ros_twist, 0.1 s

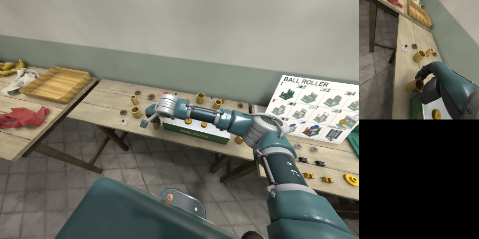R 399 273 94, 0 1 -100, 39 92 1, 28, tips 15 24 124, 24 67 125, 6 68 125, -10 40 63, -21 39 57. Base. Camera 121 26 618, 53 21 -82, 36 -93 0

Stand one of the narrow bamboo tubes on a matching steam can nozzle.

twist: {linear: {x: 0.018, y: -0.024, z: 0.221}, angular: {x: 0.00, y: 0.00, z: -0.23}}
gripper: {position: 0.014}
thumb: {thumb_x: 0.000, thumb_y: 0.000, thumb_z: 0.000}
index: {index_x: 0.000, index_y: 0.000, index_z: 0.000}
middle: {middle_x: 0.000, middle_y: 0.000, middle_z: 0.000}
ring: {ring_x: 0.000, ring_y: 0.000, ring_z: 0.000}
little: {little_x: 0.000, little_y: 0.000, little_z: 0.000}
cmd_vel: {linear: {x: 0.000, y: 0.000}, angular: {z: 0.00}}
